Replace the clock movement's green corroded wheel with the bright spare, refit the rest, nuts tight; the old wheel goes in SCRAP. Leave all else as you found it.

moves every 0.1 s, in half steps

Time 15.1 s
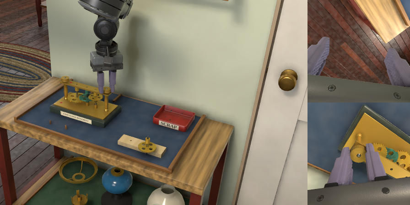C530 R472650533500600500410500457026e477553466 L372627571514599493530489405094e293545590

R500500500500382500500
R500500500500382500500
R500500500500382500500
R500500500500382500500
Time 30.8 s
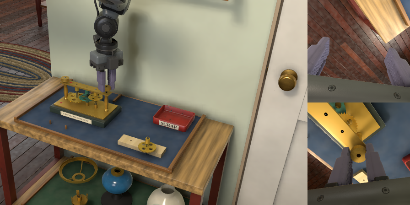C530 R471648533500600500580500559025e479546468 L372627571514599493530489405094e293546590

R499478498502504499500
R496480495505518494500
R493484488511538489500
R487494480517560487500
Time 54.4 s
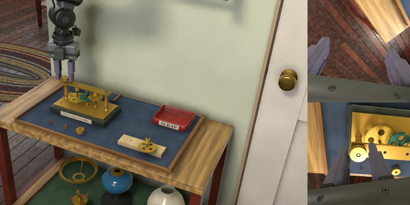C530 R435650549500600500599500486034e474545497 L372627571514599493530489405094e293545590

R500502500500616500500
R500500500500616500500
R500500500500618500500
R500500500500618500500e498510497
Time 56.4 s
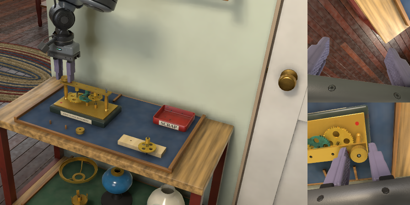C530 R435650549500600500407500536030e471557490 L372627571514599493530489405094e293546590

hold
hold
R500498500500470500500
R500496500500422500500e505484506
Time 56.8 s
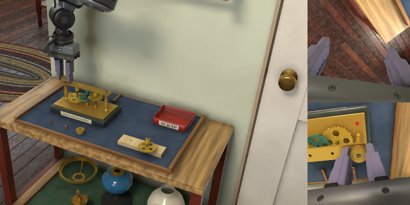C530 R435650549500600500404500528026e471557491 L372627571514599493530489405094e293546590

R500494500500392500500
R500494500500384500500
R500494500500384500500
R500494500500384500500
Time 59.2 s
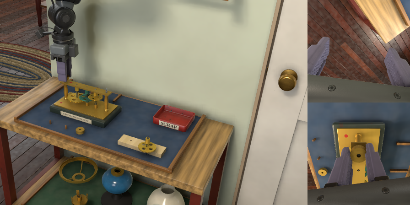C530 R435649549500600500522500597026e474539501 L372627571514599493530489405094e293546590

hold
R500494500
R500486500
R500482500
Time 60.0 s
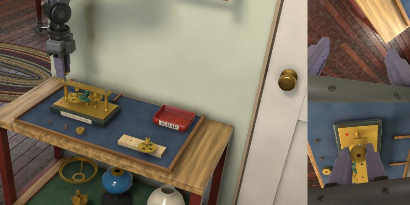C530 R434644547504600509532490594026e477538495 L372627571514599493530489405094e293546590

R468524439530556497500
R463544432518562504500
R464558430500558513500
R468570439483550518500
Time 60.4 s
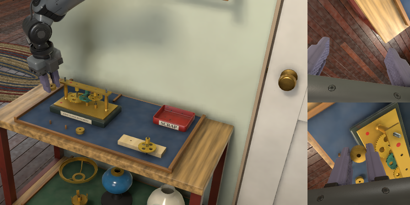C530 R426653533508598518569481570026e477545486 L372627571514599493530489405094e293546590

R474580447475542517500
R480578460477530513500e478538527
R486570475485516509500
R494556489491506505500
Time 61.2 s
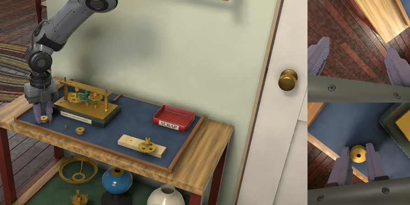C530 R421675523500600500585500553026e471557492 L372627571514599493530489405094e293546590

hold
R500500500500502500512
hold
hold
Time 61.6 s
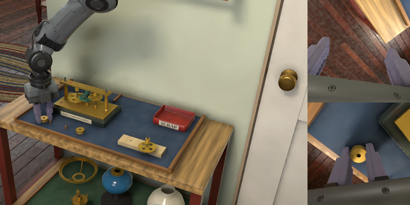C530 R421675523500600500585500552031e471557492 L372627571514599493530489405094e293546590

hold
hold
hold
R500494500
R502468503502504499500
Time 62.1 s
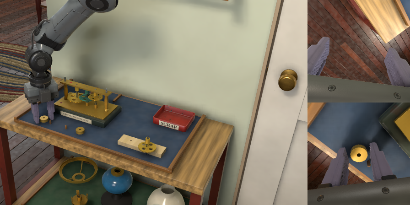C530 R421674523500600500586500552038e471557492 L372627571514599493530489405094e293546590

R508442507508516497500
R522428516518546494500
R538428524527574492500
R545438529532590496500
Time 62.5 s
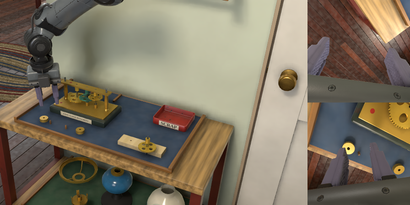C530 R427659527508599514599491513038e476550484 L372627571514599493530489405094e293546590

R546452530531598501500e515478453
R546462527527600509500e512478463
R546468530525600516500
R546474527519600521500
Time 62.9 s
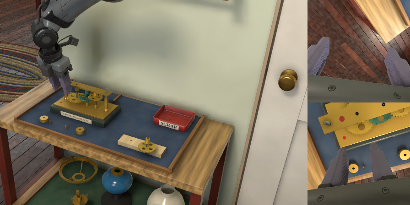C530 R437650533515596524580503440038e479546474 L372627571514599493530489405094e293546590

R545480526513598523500
R543486523505598526500
R541490521499600528500
R540494520492600529500e500494523
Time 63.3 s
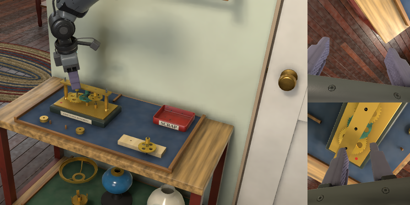C530 R446648538512598519526515405038e479544473 L372627571514599493530489405094e293546590

R536500518485594527500
R532506516481580522500
R523516510481562517500
R511526504487534510500
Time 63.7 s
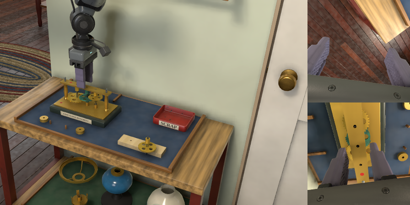C530 R453650541500600501462501408038e478545480 L372627571514599493530489405094e293546590

R503532500496512501500
R500522497
R502506499500500500500
R501498502
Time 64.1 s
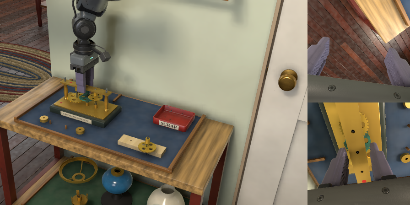C530 R453653541500600500459500409038e477548482 L372627571514599493530489405094e293546590

hold
R498500501500500500462
hold
R500500500
hold
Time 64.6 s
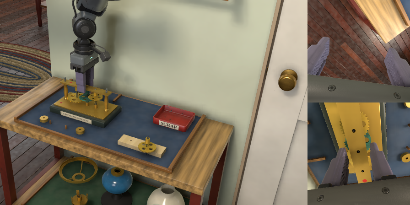C530 R453653541500600500459500409038e477548482 L372627571514599493530489405094e293546590

hold
hold
R500498500
R500486500
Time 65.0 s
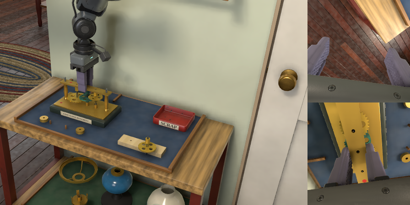C530 R453653541500600500459500409026e477548482 L372627571514599493530489405094e293546590

R501472502
R502464503502500499500
R506468508506500495500
R514484532519500488500
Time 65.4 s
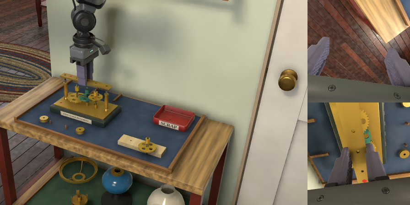C530 R454647542502600502459502409026e479545480 L372627571514599493530489405094e293546590

R524504555528500481500
R532532571527500482500
R535554579517500489500
R534570577498500501500e470538573
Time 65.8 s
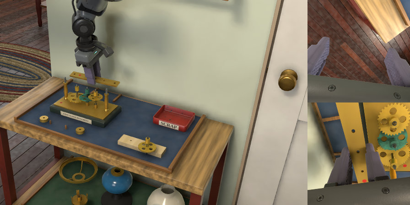C530 R459651554512598518461521410026e477549483 L372627570514599493530489405094e293546590

R528578566483500511500e456540600
R519572551477500515500e445540603
R511564534477500515500e438534600
R506552518483500511500e446526571
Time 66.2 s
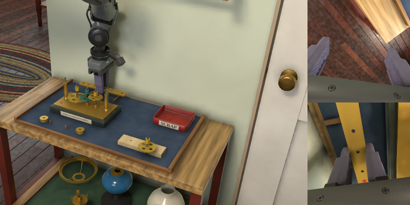C530 R465669567502600503460504409026e466557505 L372627571514599493530489405094e293546590

R505538509e465520540
R504524499498500501500
hold
hold
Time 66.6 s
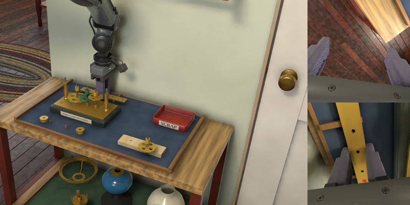C530 R465675568500600500460500409026e461560510 L372627571514599493530489405094e293545590

hold
R500500500500500500510
R500500500500500500507
hold
hold
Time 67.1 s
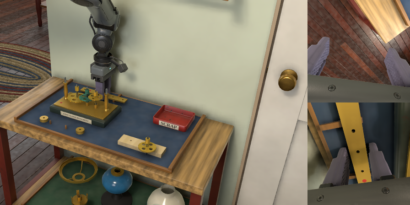C530 R465675568500600500460500409036e461560510 L372627571514599493530489405094e293546590

hold
R500482497503496498500
R500458493506488495500
R501442479513466490500e554468433
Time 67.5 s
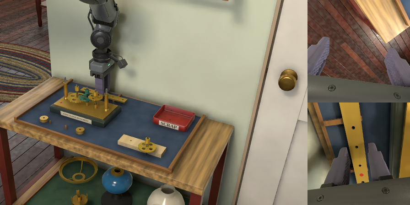C530 R465669567502600504467504406033e465557506 L372627571514599493530489405094e293546590

R502436463519440483500e564460403
R498436448522424476500
R496440442518414471500
R493446442512410470500
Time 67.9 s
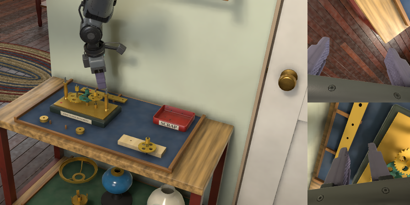C530 R465655556514596523527518405033e477547484 L372627571514599493530489405094e293546590

R492452438505408471500
R491460436499410473500
R492466438495414474500
R493478448493426478500
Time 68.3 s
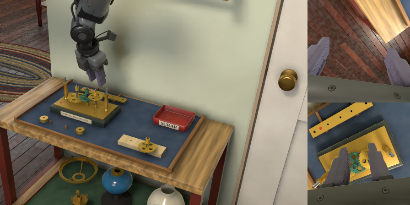C530 R463647542516594531582506442033e481538466 L372627571514599493530489405094e293546590

R494494462492446486500
R496502478495470494500
R500502493499488498500
hold
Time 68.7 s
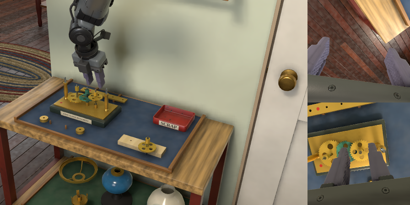C530 R463647538514594532592500460033e481536461 L372627571514599493530489405094e293546590

hold
hold
R499510498499500498491
R499518498
R499522498
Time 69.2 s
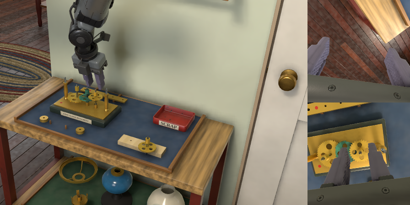C530 R462649538514594531592500460033e481537462 L372627571514599493530489405094e293546590

R502522499
R502522499
R500522500
R500522500
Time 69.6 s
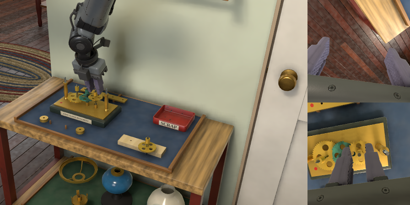C530 R463653538514594531592500460024e481539464 L372627571514599493530489405094e293546590

R500520500
R500512500
hold
hold
R500498500500500500476
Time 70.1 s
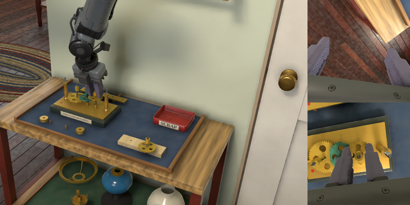C530 R463656538514594531592500460024e480540465 L372627571514599493530489405094e293546590

hold
hold
hold
hold
hold
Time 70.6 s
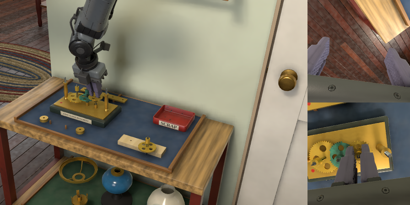C530 R463656538514594531592500460012e480540465 L372627571514599493530489405094e293546590

R500498500
R500484500
R500466500
R500458500
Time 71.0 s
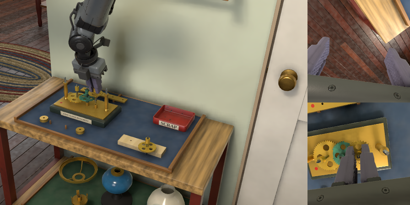C530 R462651538514594531592500460012e481539464 L372627571514599493530489405094e293546590

R502456499
R507446492501502502500
R517440482498506501500
R531450461498512501500
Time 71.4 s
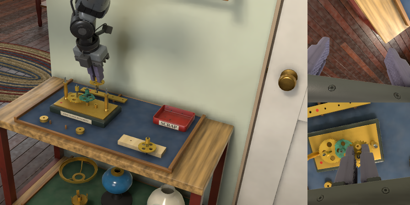C530 R465639535515594531590500457012e481533457 L372627571514599493530489405094e293546590

R546468445500518500500
R556492429500522500500
R560512424498524501500
R561526425500524500500
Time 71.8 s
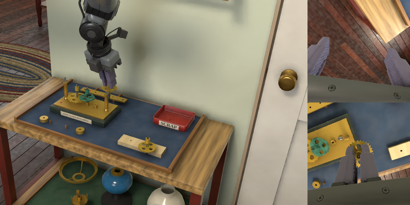C530 R477639520519594527582500442012e479526444 L372627571514599493530489405094e293546590

R560536426500522500500
R558544428500522500500
R556548432502522499500
R551552438502520499500
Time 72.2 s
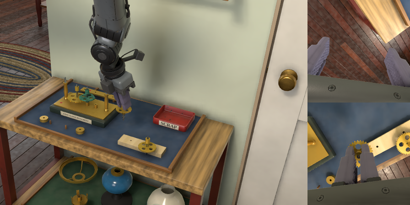C530 R490649504524594524571500429012e478524439 L372627571514599493530489405094e293546590

R546554445499516498500
R528550464499510498500
R512540483502506499500
R504522495
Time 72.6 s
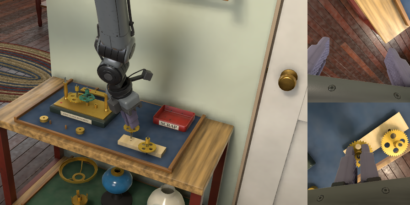C530 R495659497526594523566500425012e478527442 L372627571514599493530489405094e293546590

R502506499
hold
hold
hold
R498504501
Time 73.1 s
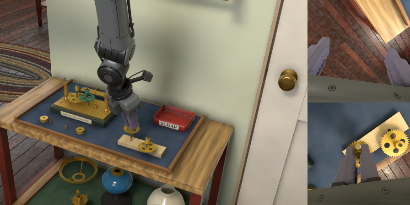C530 R495659497526594523566500425012e479528442 L372627571514599493530489405094e293546590

R500508503
R500510503
R498510501
R500510500
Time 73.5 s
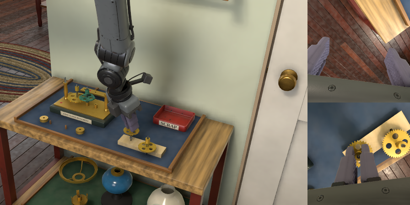C530 R495661498526594523566500425012e479529444 L372627571514599493530489405094e293546590

R500510500
R500510500
R500508500
R500504500
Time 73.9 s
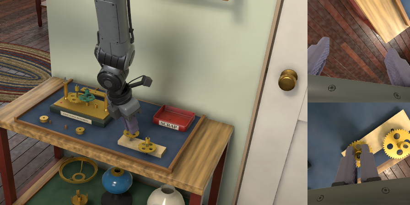C530 R495663498526594523566500425012e479530445 L372627571514599493530489405094e293546590

R500502500
hold
hold
R500500500
hold
hold
hold
R500500500500500500512
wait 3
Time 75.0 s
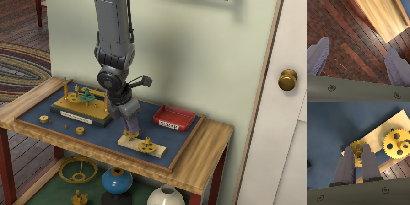C530 R495663498526594523566500425023e479530445 L372627571514599493530489405094e293546590

hold
hold
R500492500
R500472500
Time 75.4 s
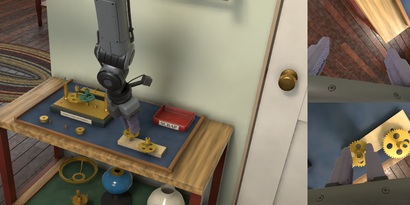C530 R495662498526594523566500425024e479530445 L372627571514599493530489405094e293546590

R496456505498498501500
R487456515498496501500
R470460533500490500500
R452464552500484500500
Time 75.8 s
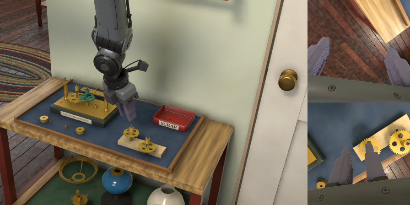C530 R490652503524594524570500428024e478525441 L372627571514599493530489405094e293546590

R440468566498482501500
R433474574498480501500
R432478575500478500500
R430482574500478500500
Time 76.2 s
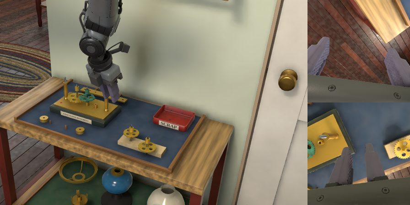C530 R476647519520594527580500440024e479528445 L372627571514599493530489405094e293546590

R430486574500478500500
R430492576500478500500
R432500572500480500500
R437512569500482500500e504532570
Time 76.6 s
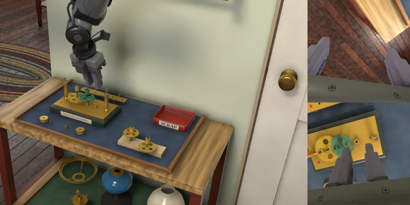C530 R461646535516594530589500454024e481535457 L372627571514599493530489405094e293546590

R449524555500484500500e499532564
R472536532500490500500
R487544510
R497542502
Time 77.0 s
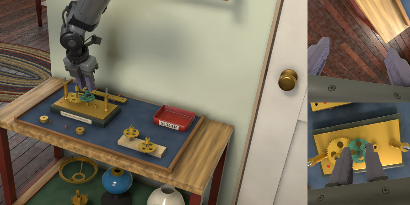C530 R455654541514594530591500459024e480542468 L372627571514599493530489405094e293546590

R500532500
R502516499
hold
R500500500
hold
R500500500500500500476
hold
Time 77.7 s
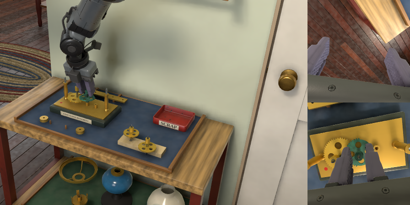C530 R455657541514594530591500459024e480544469 L372627571514599493530489405094e293546590

hold
hold
hold
hold
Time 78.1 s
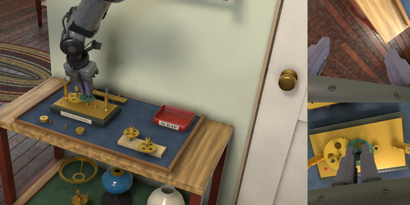C530 R455657541514594530591500459012e480544469 L372627571514599493530489405094e293546590

R500494500
R500476500
R501462502
R501458502
